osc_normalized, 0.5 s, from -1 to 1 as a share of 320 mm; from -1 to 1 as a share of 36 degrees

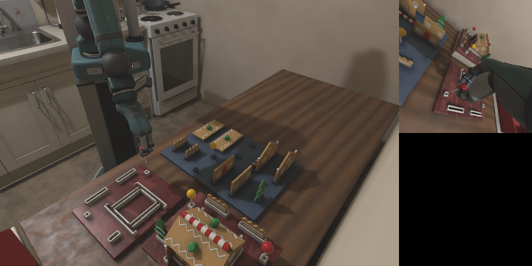R 612 68 984, -2 -5 -100, 99 17 -3, 14, tips 16 32 124, 24 61 125, 6 61 125. Base. Camera 1179 22 1456, -74 29 -61, 36 93 0

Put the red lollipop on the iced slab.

[0.000, -0.005, -0.084, -0.030, 0.017, 0.030, 1.00, 0.000, 0.000, 0.000, 0.000, 0.000, 0.000, 0.000, 0.000, 0.000, 0.000, 0.000, 0.000]
